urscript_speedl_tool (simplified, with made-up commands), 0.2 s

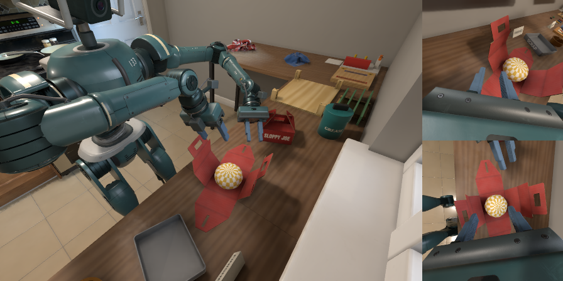R 5 393 475, 37 92 15, 86 -28 -43, 67. L 152 473 556, 1 52 -85, -100 -4 -3, 33. Base. Camera 583, -1 65 76, 100 2 0

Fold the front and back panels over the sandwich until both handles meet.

right: speedl(in_tool([0.007, -0.069, -0.036, -0.38, 0.01, -0.12]), a=5)
right: rq_move(18)
left: speedl(in_tool([0.100, -0.041, 0.123, -0.46, 0.19, 0.21]), a=5)
left: rq_move(179)
set_base([0.000, 0.000, 0.00])
